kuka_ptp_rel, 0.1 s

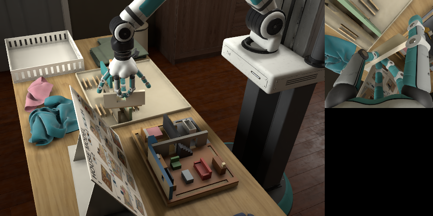R joints 4 34 97 0 48 -82, 621 -34 168, 0 0 -100, 21 98 0, 9, tips 0 -13 146, 97 -31 142, 7 10 146, -7 10 146, -89 -29 145. Torso joints 683. Base. Camera 920 954 867, -34 -73 -60, -92 40 3

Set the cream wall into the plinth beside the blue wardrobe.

PTP_REL {A1 -1.29, A2 0.02, A3 0.08, A4 -0.17, A5 0.08, A6 -7.13}
GRIP(0.0)
